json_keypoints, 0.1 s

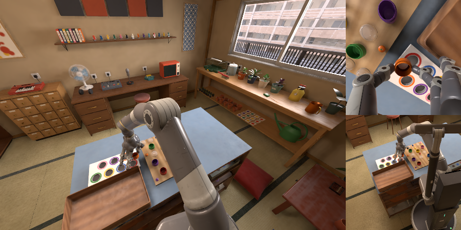R 603 266 93, -3 1 -100, -73 69 3, 42, tips 0 -34 176, 30 99 175, 0 31 178, -30 99 175. Base. Camera 24 135 854, 77 -20 -61, -25 -97 0
{"arm": {"points": [606.5, 264.5, 212.8, 625.7, 244.7, 92.0, 580.9, 287.2, 93.7], "thumb": [0.0, -34.0, 176.0], "index": [30.3, 99.0, 175.1], "middle": [0.0, 31.0, 177.9], "ring": [-30.3, 99.0, 175.1]}, "base": [0.0, 0.0, 0.000]}

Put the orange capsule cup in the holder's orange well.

{"arm": {"points": [630.0, 311.1, 212.7, 644.9, 297.2, 92.1, 611.4, 329.8, 93.3], "thumb": [0.0, -27.8, 174.8], "index": [30.3, 98.9, 175.2], "middle": [0.0, 21.9, 175.8], "ring": [-30.3, 98.9, 175.2]}}
